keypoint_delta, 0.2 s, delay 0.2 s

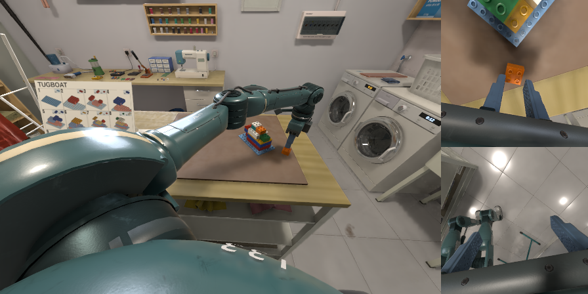R 485 233 -183, 0 100 0, 71 0 -71, 110. L 293 397 480, -1 100 0, 59 1 81, 30. Base. Head 45 41. Camera 462, 0 66 75, 100 0 0

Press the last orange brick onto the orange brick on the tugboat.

R500500500 L500507499500500500500500500 B500500500
